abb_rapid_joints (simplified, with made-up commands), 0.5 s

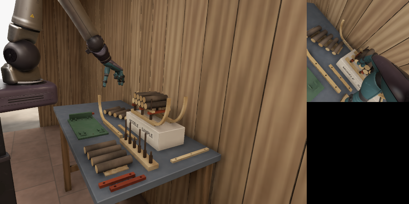R joints 59 18 52 130 -75 6 60, 454 -42 303, 0 0 -100, 100 0 0, 95, tips 15 -9 124, 24 100 125, 6 103 125, -10 40 67, -21 39 60. Torso joints 847. Base. Camera -191 -846 465, 76 61 -24, 63 -77 4
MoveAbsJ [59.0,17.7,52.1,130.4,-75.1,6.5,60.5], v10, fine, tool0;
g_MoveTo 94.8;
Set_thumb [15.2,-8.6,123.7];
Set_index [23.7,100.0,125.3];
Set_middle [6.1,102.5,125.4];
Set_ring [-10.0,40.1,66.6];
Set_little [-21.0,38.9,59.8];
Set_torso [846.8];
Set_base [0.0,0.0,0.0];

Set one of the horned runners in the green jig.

MoveAbsJ [38.9,28.1,37.7,120.0,-110.0,12.4,98.3], v200, fine, tool0;
g_MoveTo 47.2;
Set_thumb [15.0,16.6,124.6];
Set_index [23.6,74.8,125.4];
Set_middle [6.1,78.0,125.4];
Set_ring [-10.1,40.3,66.4];
Set_little [-21.5,39.1,60.2];
